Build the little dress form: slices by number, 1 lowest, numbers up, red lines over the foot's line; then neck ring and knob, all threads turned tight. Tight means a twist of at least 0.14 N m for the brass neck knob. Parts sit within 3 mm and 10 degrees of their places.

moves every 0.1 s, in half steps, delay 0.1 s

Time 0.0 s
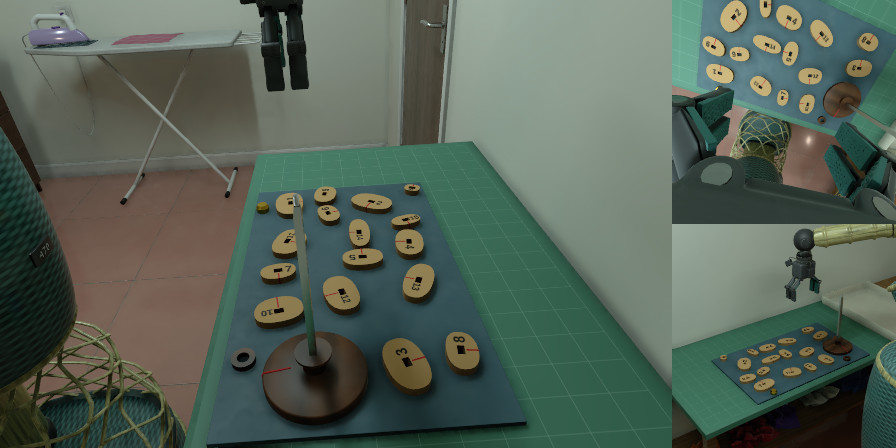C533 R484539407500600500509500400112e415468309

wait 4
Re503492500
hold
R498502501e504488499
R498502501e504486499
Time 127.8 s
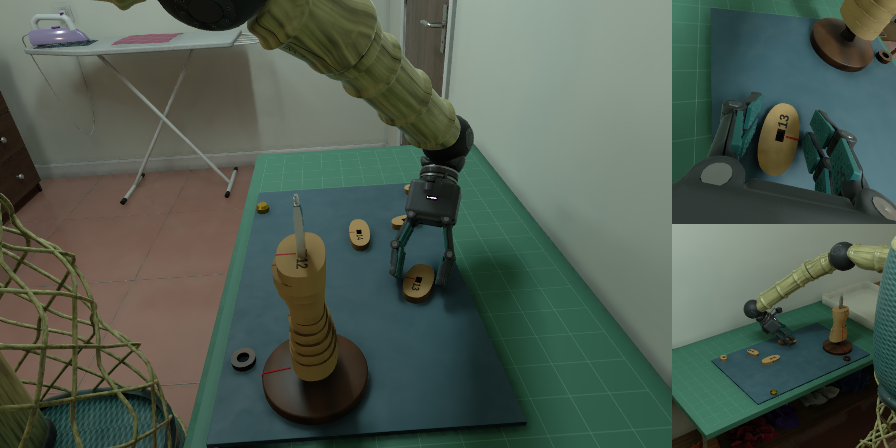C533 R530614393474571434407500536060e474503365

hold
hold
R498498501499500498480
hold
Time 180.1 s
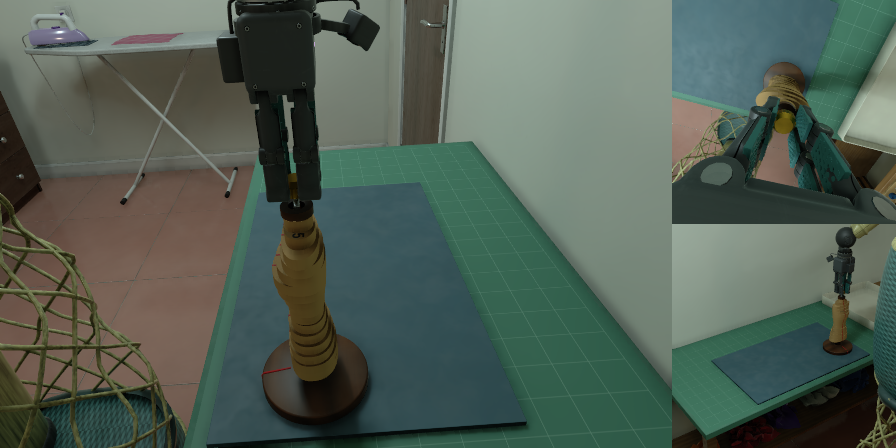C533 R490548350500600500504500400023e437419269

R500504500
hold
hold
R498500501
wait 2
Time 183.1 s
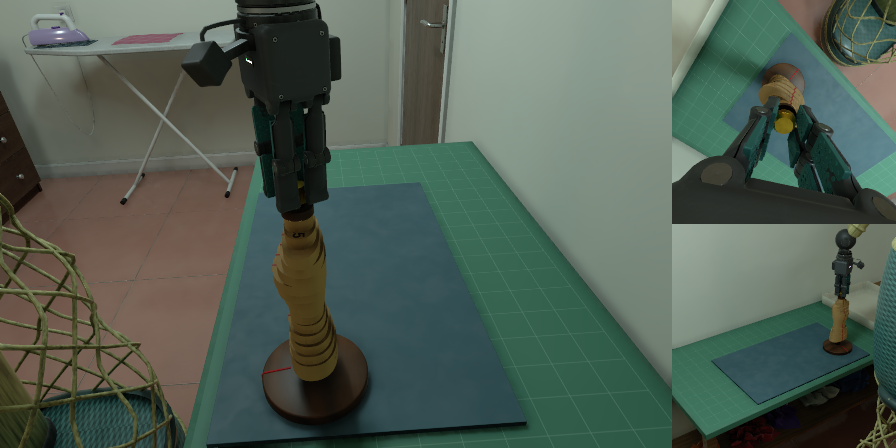C533 R490549350500600500459500591023e438395301

R500502503498566501500
R501504502498568501500
R500504503498568501500
R500504503499568498500
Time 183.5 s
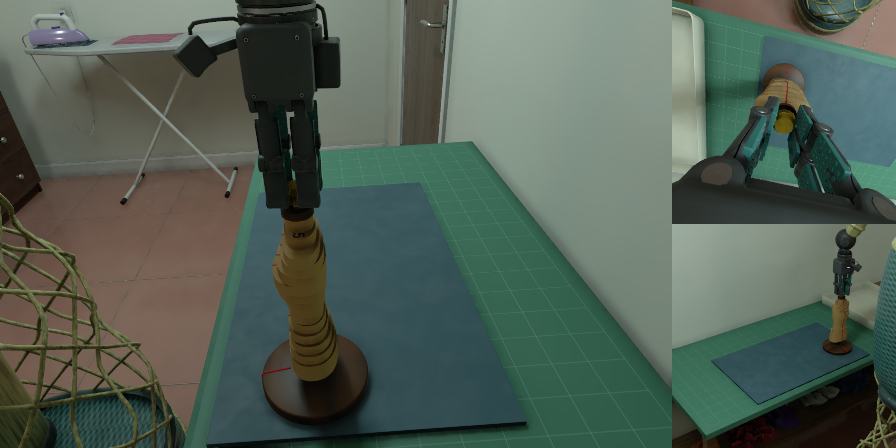C533 R490549350499600500509500600023e438391311

R500502503497568500500
R500502503498562501500
R500502503500538500500
hold
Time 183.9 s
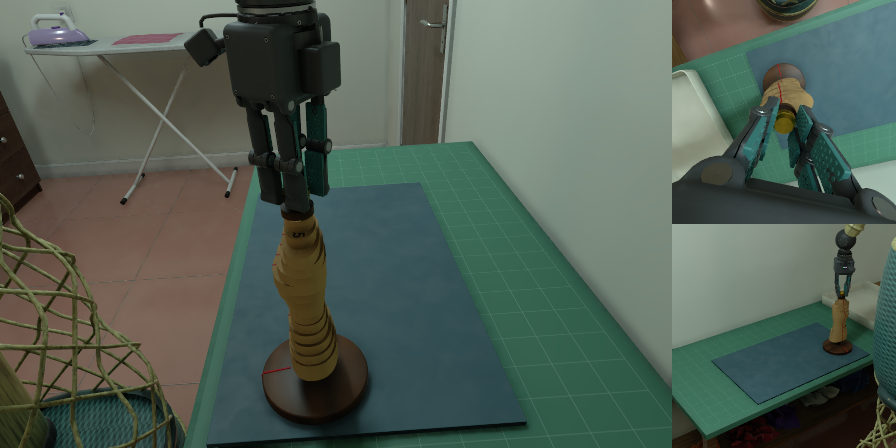C533 R490549350500600500554500584023e438388321

hold
R500500500500500500500
hold
hold
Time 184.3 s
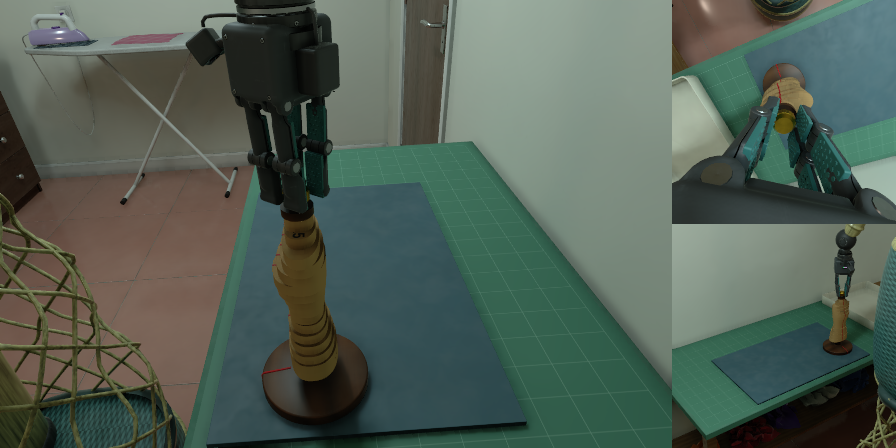C533 R490549350500600500556500583023e438387322

hold
R501500502500500500515
hold
R498502501e502504493
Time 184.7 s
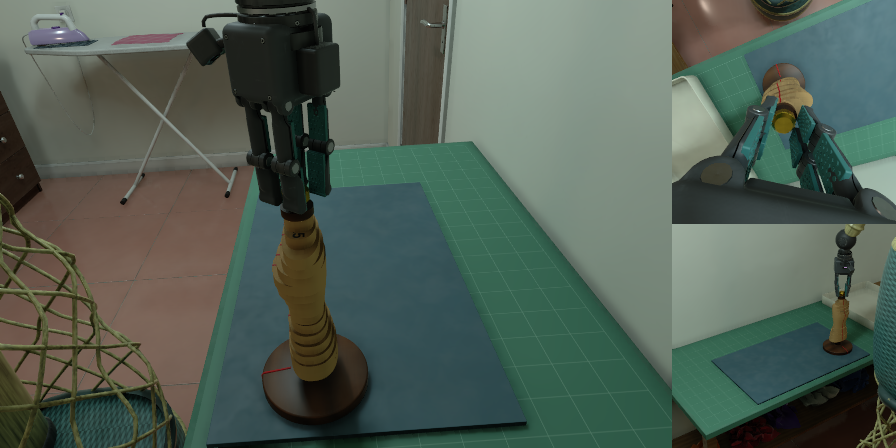C533 R490549350500600500556500583036e438387322

R498502501e502504490
R498502501498496501500e502504490
R500500500498466501500e502512462
R500498500500428500500
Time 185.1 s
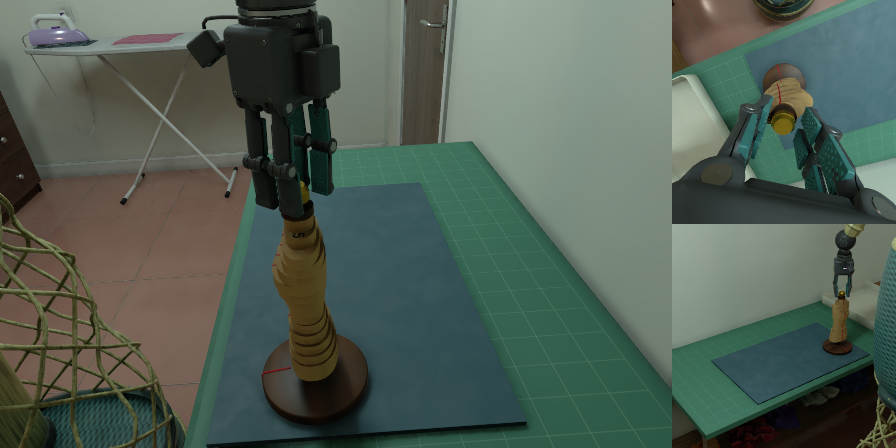C533 R490550350499600499552501586038e438388321

R500498500502404499500
R499500498502396499500e501532422
R500500500500394500500
R500500503500394500500e502540423
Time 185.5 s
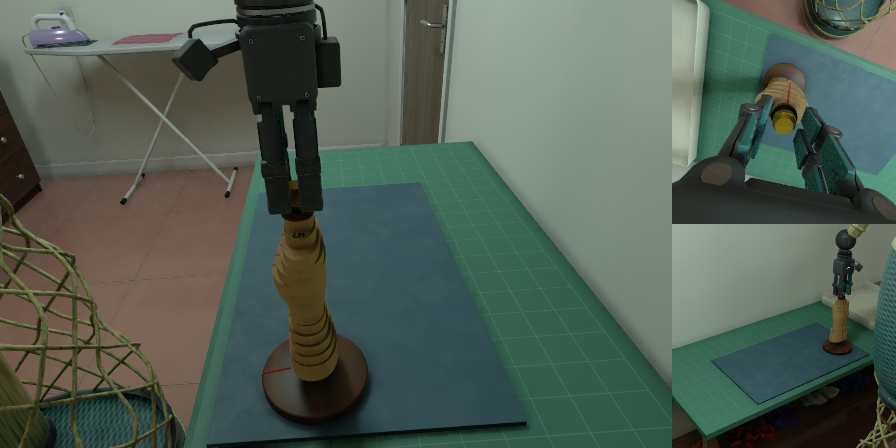C533 R490550350500600499481501598038e438394305

R500500503500394500500
R500500500501394502500e499542433
R499500498501394502500
R500498500502392499500
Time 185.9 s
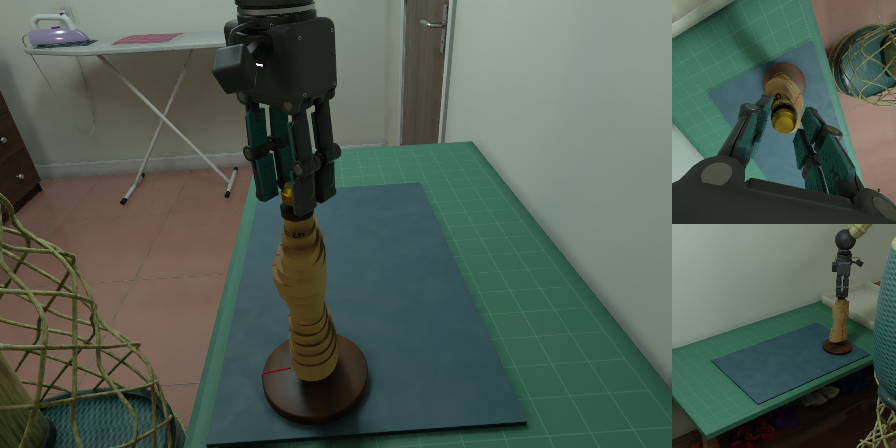C533 R490550350500600499415501553038e438403289

R498498501502394499500e497542446
R498500501500394500500
R500500503500394500500
R501500502500398500500e499534467
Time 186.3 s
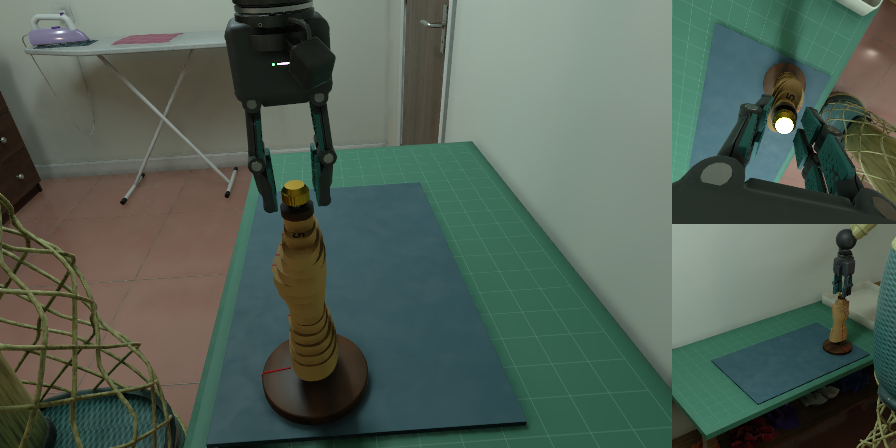C533 R490550350501600500403501474038e438412276

R500498500500398500500
R498500501500398500500
R498500501500398500500
R500500500500398500500
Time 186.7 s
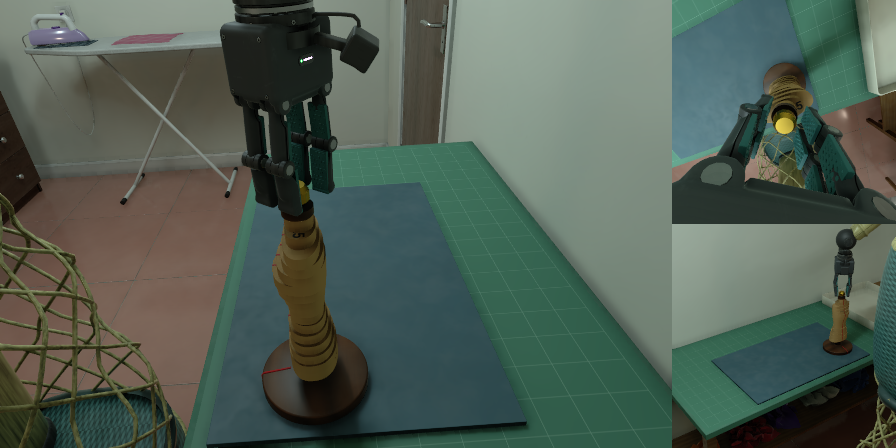C533 R490549350501600500450501413038e437420269

R500500500501398502500
R500498503501398502500e499522483
R500500503500412500500
R498500501500450500500
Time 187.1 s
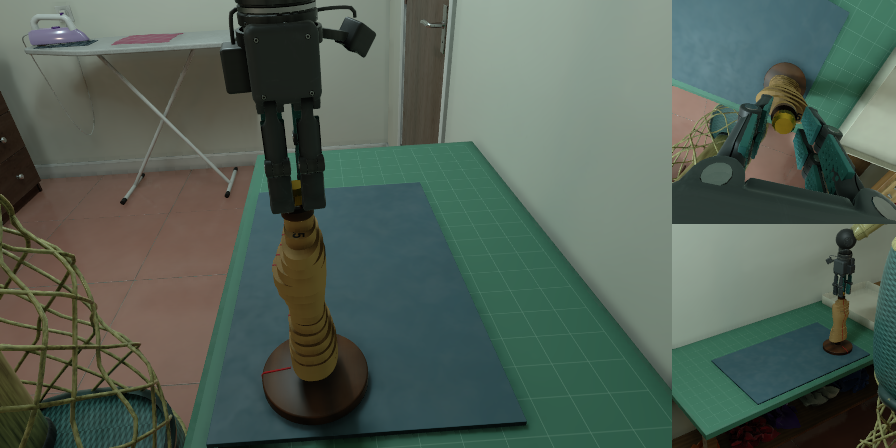C533 R490549350500600501525501403038e437426264

hold
hold
R501498502499500498462
hold
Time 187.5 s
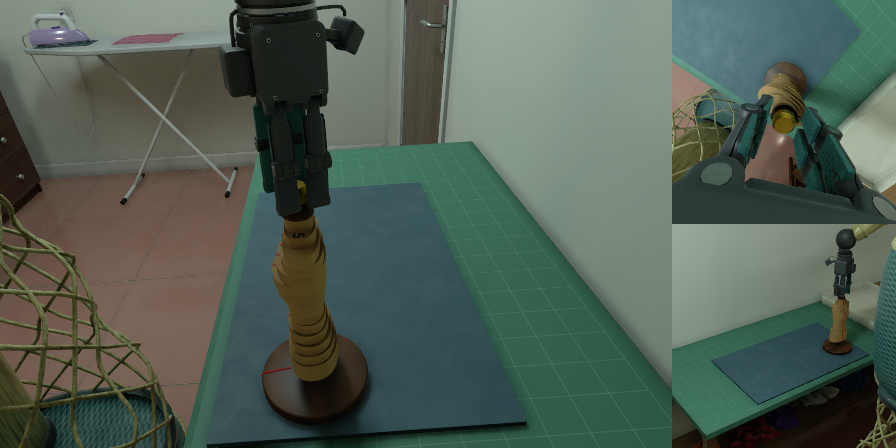C533 R490549350500600501538501407038e437427263

R498500501
hold
hold
R500502500
hold
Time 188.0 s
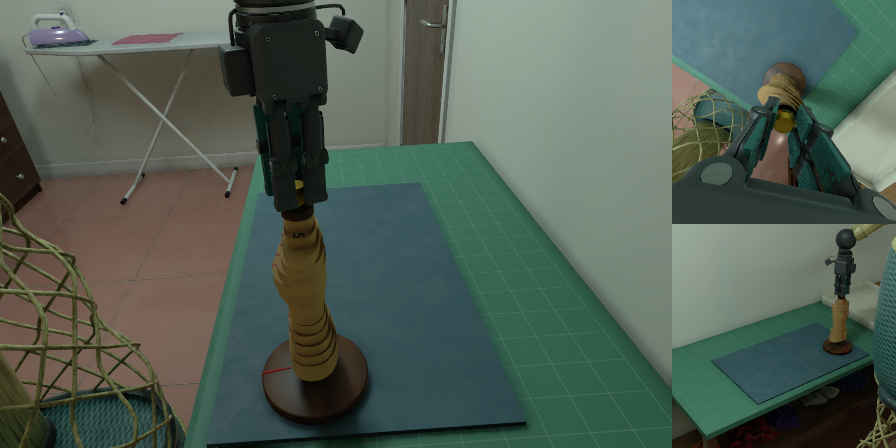C533 R490549350500600500538500408023e437427263

R500504500
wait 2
R500504500500502500500
R498504501500522500500
R498504501500550500500
R500504500500564500500
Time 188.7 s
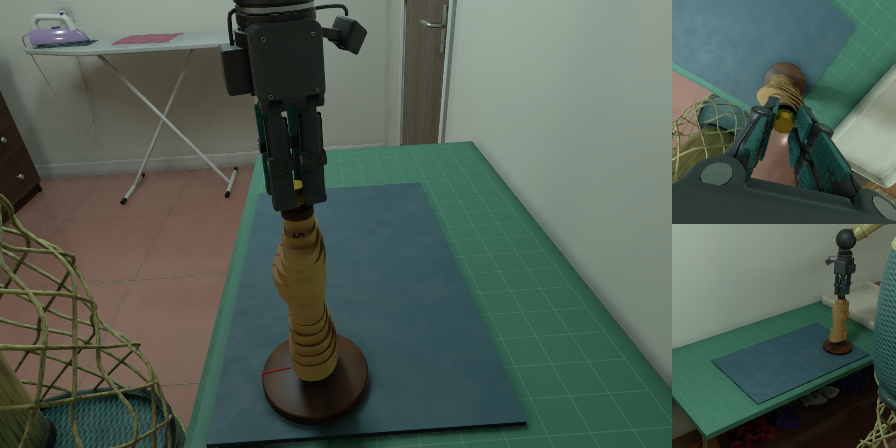C533 R490549350500600500527500404023e437427264

R500504500500568500500
R498504501500570500500
R498504501498570501500
R498504501500570503500
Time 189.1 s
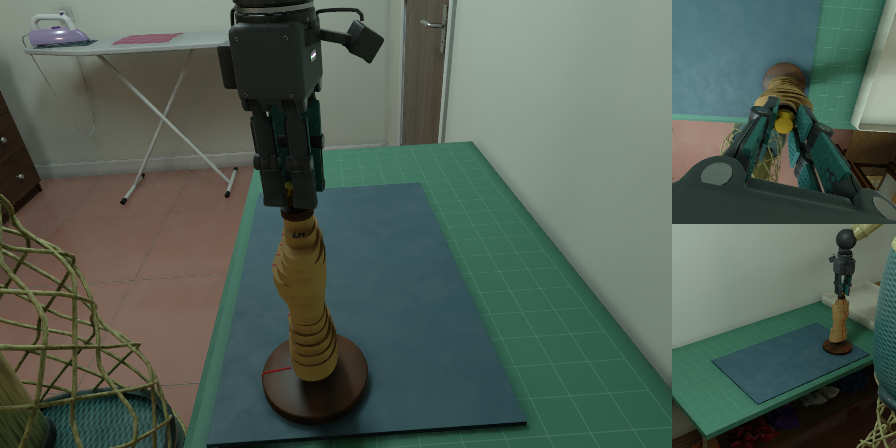C533 R490549350500600500475500403023e437424266

R498506501500570500500
R498504501498570501500
R498504501498570501500
R498504501498570501500
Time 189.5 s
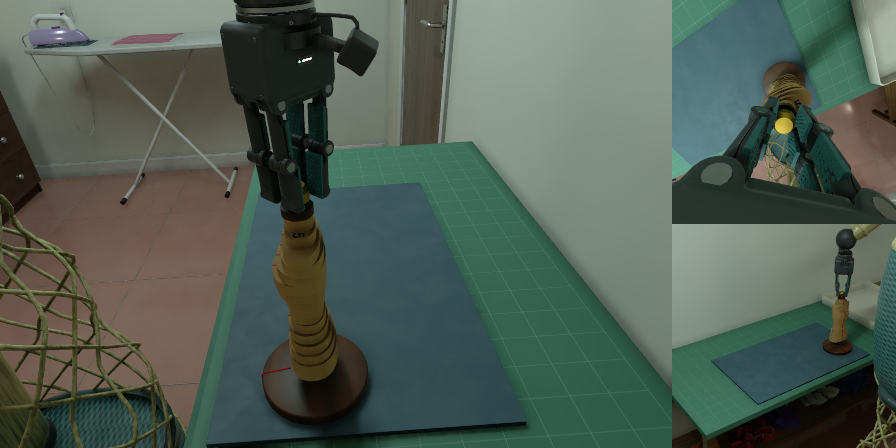C533 R490549350500600500430500429023e437420269

R498506501498570501500
R498504501498570501500
R498504501498570501500
R498504501500570503500
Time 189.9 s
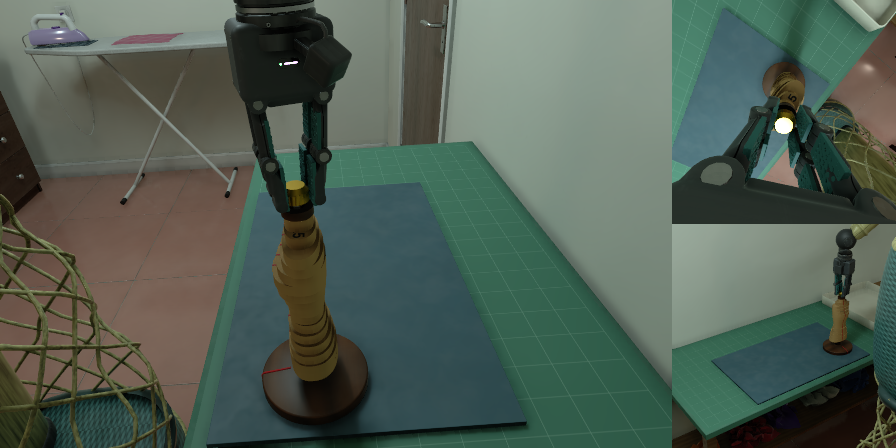C533 R490549350500600500403500474023e437416273

R498504501500568503500
R498504501498570501500
R498504501498570501500
R498506501500570503500
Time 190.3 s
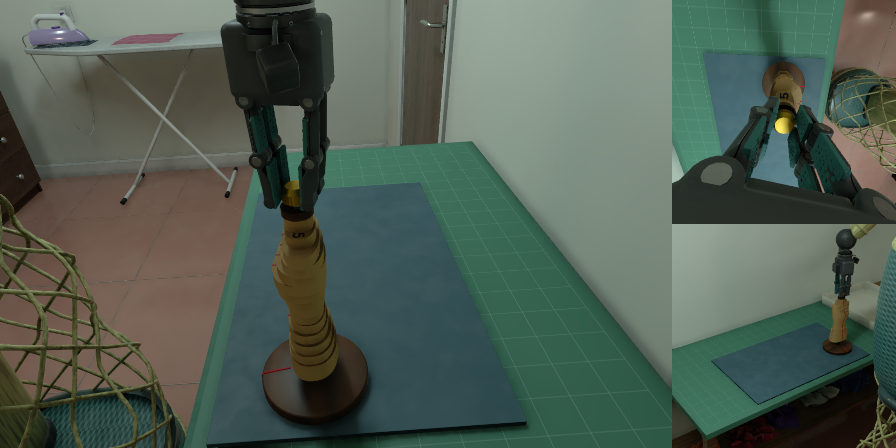C533 R490549350500600500403500526023e438411278

R498504501500570503500
R498504501498570501500
R498504501498570501500
R498506501500570503500
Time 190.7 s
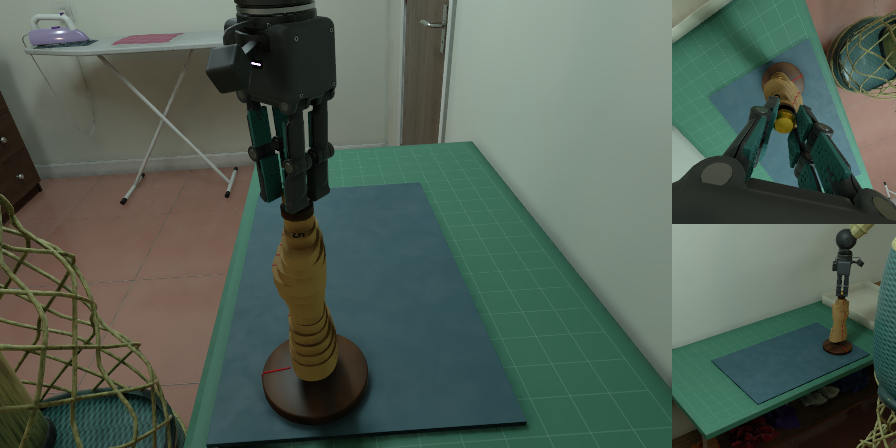C533 R490549350500600501430499571023e438406284

R498506501500568503500
R498504501498568501500
R498504501498570501500
R498504501498570501500
